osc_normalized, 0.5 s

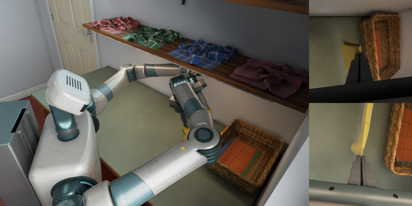R 568 206 937, 27 0 -96, 56 -81 16, 2. L 731 324 934, 42 -54 -73, 42 -60 68, 2. Base. Camera 208 -546 1647, 19 79 -58, 98 -21 4

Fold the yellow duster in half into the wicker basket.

[0.053, -0.044, 0.005, -0.025, -0.013, 0.000, 1.00, 0.047, -0.042, 0.009, 0.007, -0.008, 0.013, 1.00, 0.000, 0.000, 0.000]
